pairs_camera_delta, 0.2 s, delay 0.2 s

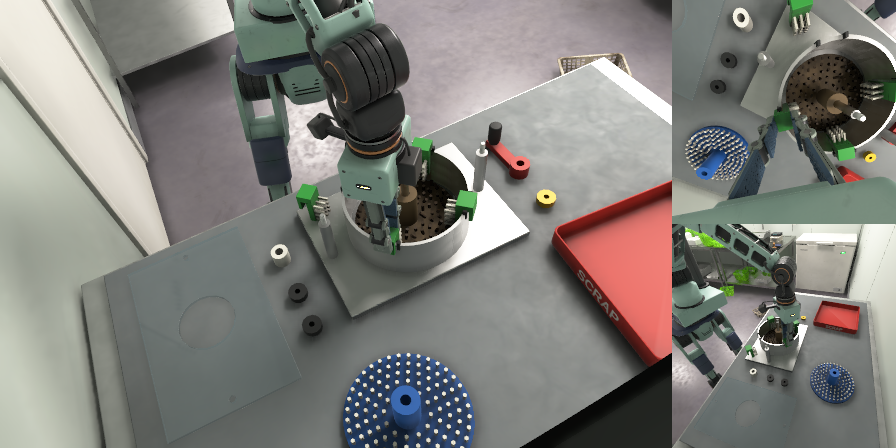R 71 10 745, 15 58 80, 35 -79 51, 25. Base. Camera 1578, -14 -59 -80

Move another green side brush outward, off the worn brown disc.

position x=-10 y=-32 z=-47 grip=-9 | base forward=+0 left=+0 turn_left=+0.0
